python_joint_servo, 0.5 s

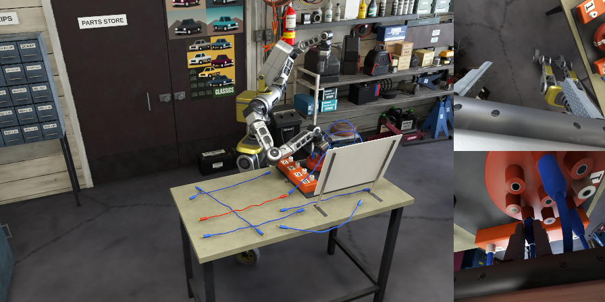R joints 44 35 -50 112 51 -80 13, 470 -84 115, 36 36 -86, -70 71 0, 15. L joints -4 134 34 83 135 -115 19, 326 360 520, 0 0 -100, 0 -100 0, 110. Torso joints 478. Base. Camera 787 -2089 1151, -39 80 -45, 91 42 -4
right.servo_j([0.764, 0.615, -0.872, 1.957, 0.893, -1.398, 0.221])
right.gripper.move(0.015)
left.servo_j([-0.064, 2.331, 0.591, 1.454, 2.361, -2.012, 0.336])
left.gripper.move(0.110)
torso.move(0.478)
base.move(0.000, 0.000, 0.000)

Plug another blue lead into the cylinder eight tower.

right.servo_j([0.761, 0.612, -0.879, 1.952, 0.878, -1.399, 0.226])
right.gripper.move(0.030)
left.servo_j([-0.065, 2.330, 0.591, 1.457, 2.361, -2.010, 0.337])
